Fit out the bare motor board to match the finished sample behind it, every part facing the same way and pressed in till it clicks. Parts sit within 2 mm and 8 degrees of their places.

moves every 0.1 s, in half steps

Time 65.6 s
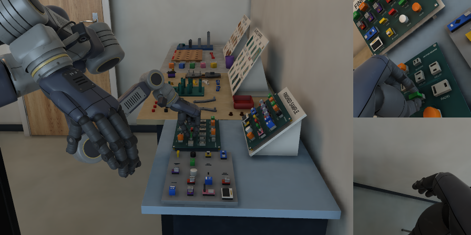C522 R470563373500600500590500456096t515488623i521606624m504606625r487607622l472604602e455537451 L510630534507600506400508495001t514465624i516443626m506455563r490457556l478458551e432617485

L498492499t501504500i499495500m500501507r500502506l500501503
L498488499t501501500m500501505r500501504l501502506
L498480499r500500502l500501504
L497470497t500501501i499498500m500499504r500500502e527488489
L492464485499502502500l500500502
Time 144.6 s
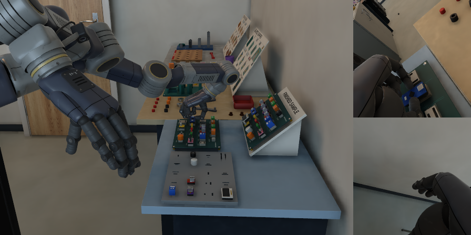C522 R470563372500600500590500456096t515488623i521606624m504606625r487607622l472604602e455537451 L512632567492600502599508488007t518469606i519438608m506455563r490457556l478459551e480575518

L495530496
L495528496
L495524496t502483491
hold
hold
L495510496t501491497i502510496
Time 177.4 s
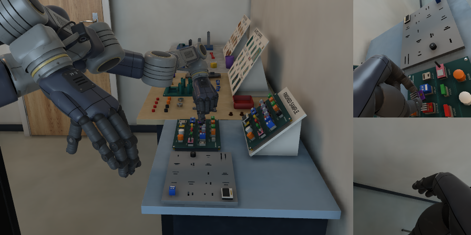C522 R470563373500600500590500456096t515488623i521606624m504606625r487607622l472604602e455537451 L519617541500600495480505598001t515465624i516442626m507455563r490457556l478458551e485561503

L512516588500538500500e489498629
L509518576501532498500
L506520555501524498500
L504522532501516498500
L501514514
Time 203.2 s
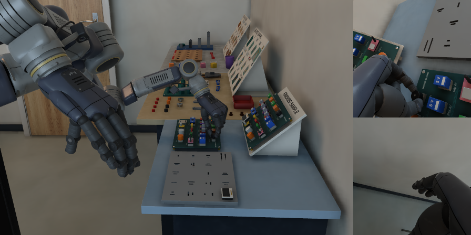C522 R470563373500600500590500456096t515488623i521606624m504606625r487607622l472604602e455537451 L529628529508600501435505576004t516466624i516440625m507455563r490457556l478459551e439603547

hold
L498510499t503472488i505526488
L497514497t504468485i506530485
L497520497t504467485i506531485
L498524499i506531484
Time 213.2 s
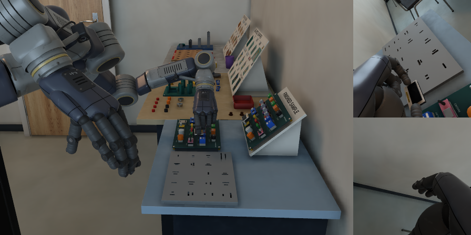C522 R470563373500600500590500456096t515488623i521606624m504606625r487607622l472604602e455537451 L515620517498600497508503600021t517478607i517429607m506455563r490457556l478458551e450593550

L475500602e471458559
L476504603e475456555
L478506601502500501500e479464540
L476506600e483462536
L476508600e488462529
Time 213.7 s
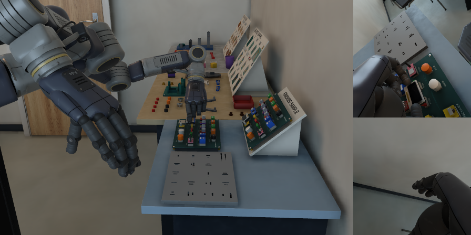C522 R470563373500600500590500456096t515488623i521606624m504606625r487607622l472604602e455537451 L509622546497600498508503600021t517478607i517429607m506455563r490457556l478458551e443583563

L476512594e496470520
L479514584502500501500e503476513
L483518567e509480508
L488522545
L492518525
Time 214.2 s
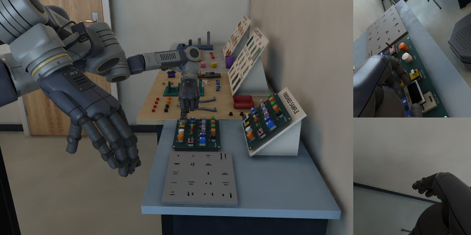C522 R470563373500600500590500456096t515488623i521606624m504606625r487607622l472604602e455537451 L504627568496600497508503600021t517478607i517429607m506455563r490457556l478458551e443577566

hold
L497500500
L498498499
hold
L498500496498502499500
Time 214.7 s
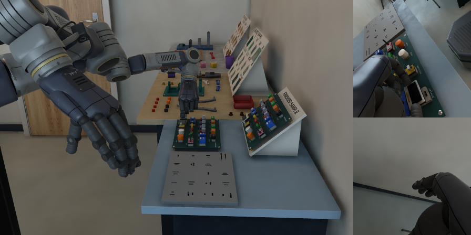C522 R470563373500600500590500456096t515488623i521606624m504606625r487607622l472604602e455537451 L504628569496600498508503600021t517478607i517429607m506455563r490457556l478458551e443577566

L497508495494506498500
L495512496494506498500
L497512497
L497510497
L497508497
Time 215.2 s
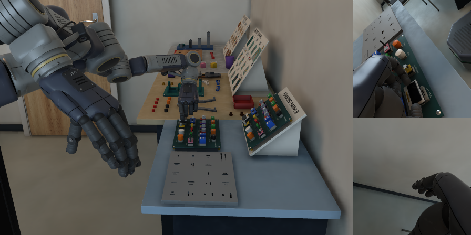C522 R470563373500600500590500456096t515488623i521606624m504606625r487607622l472604602e455537451 L504631568497600495511506599021t517478607i517429607m506455563r490457556l478458551e444578565

L497510497500500500500
hold
hold
L498500499
L498494499
hold
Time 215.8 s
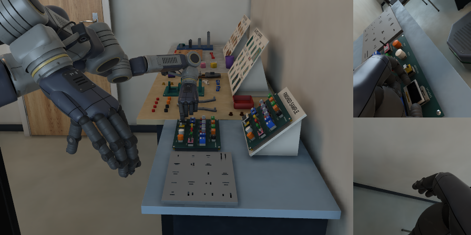C522 R470563373500600500590500456096t515488623i521606624m504606625r487607622l472604602e455537451 L504631568497600494511506599021t517478607i517429607m506455563r490457556l478458551e444578565

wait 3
L497496497
hold
hold
L497498497
hold
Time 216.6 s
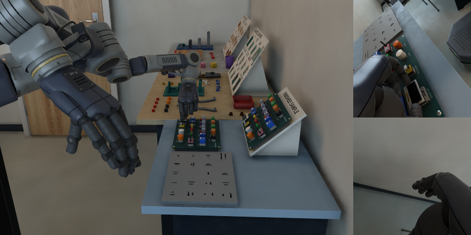C522 R470563373500600500590500456096t515488623i521606624m504606625r487607622l472604602e455537451 L504631568497600495511506599021t517478607i517429607m506455563r490457556l478458551e444578565

hold
L497498500500502500500
L496498502
hold
L496502499
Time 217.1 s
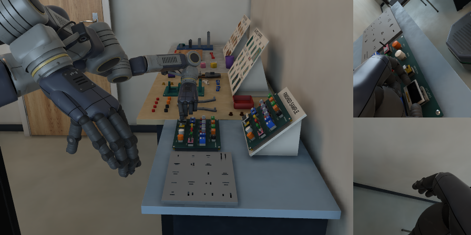C522 R470563373500600500590500456096t515488623i521606624m504606625r487607622l472604602e455537451 L503631569497600494512506599021t517478607i517429607m506455563r490457556l478458551e444577565

L497506497t499492497i501508498m500499499
L498510499
hold
hold
Lt500490496i502511497
L498508499t500484494i503516494m500501501
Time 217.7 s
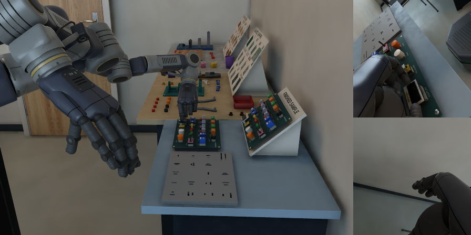C522 R470563373500600500590500456096t515488623i521606624m504606625r487607622l472604602e455537451 L503631569497600494512506599021t517478606i517429607m506454563r490457556l478458551e444577565

L497520497t500481493i503519492
L497530497
L497530497
Lt501481494m500500499
hold
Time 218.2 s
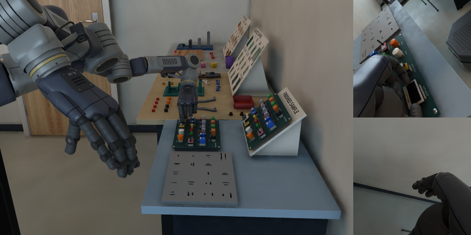C522 R470563372500600500590500456096t515488623i521606624m504606625r487607622l472604602e455537451 L503633569498600494512506599021t517478606i517429606m506455563r490457556l478458551e445578565

hold
Lt502478493i504521492
Lt502477492i504522491
L497528497t502476492
L496534499
L497534497
L497534497
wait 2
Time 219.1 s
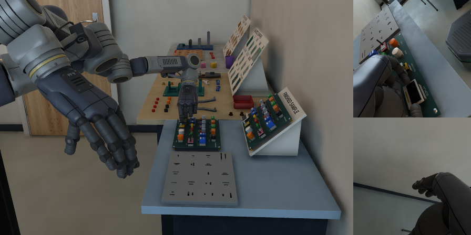C522 R470563372500600500590500456096t515488623i521606624m504606625r487607622l472604602e455537451 L503633569498600495512506599022t518479605i517429605m507455563r490457556l478458551e446578564

L496516499t501488497i502512497
L497500500t499500500i500501500
L497496500t500502500i500499500
Lt498503500i499497500
L497496497t499505501i499496500
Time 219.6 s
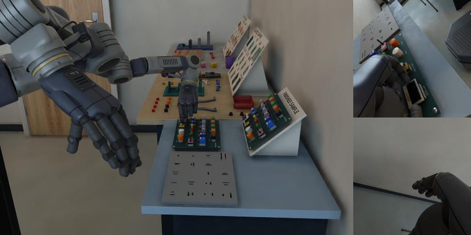C522 R470563373500600500590500456096t515488623i521606624m504606625r487607622l472604602e455537451 L503633569497600495512506599025t517481606i517427606m507455563r490457556l478458551e445578565

hold
L498492496i499496501m500501504r500501502l501502502
L497488497m500502507r500503504l500501503
L498478499t500501500i500497501m500501509r500502506l500502505
L498468499i500498501
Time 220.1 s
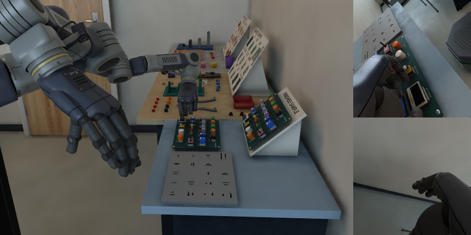C522 R470563373500600500590500456096t515488623i521606624m504606625r487607622l472604602e455537451 L503629569497600495512506599029t516484607i516422607m507457571r490460561l478460555e444578565

L497450497m500499504e495480512
L497430497500498500500m500499502r500500502l501500502
L502410501500494500500m500500502r500500502
L505398504500488500500r500500502l500500502e497452519
L508394506503480500500r500500502l500500502e496442523
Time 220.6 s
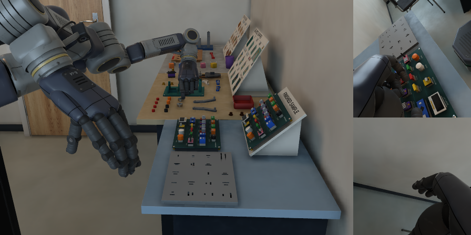C522 R470563373500600500590500456096t515488623i521606624m504606625r487607622l472604602e455537451 L504606570498600495505505600030t516484607i516421608m506457574r490460565l478460558e442569570

L514396512503472500500e496442517
L521408518504460498500e494446516
L526426522506452500500t499501500e490456512
L528456523506450500500e488476508
L526482522505454497500e486494507
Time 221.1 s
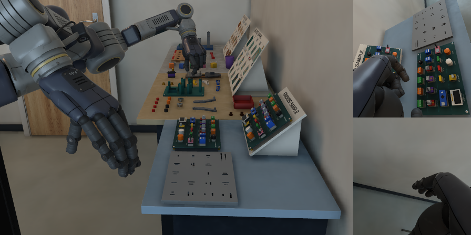C522 R470563373500600500590500456096t515488623i521606624m504606625r487607622l472604602e455537451 L512587576499600500464500593031t516485607i516421608m506457574r490460566l478460559e440557574

L514494512503472497500
L502498501
hold
hold
hold
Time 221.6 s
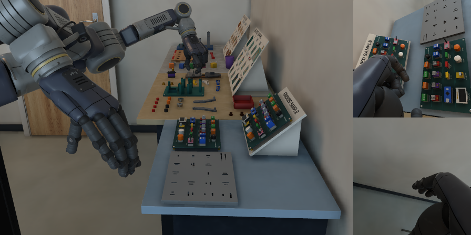C522 R470563373500600500590500456096t515488623i521606624m504606625r487607622l472604602e455537451 L513587577500600500457500590031t516485607i516421608m506457574r490460566l478460559e438557574

hold
hold
hold
hold
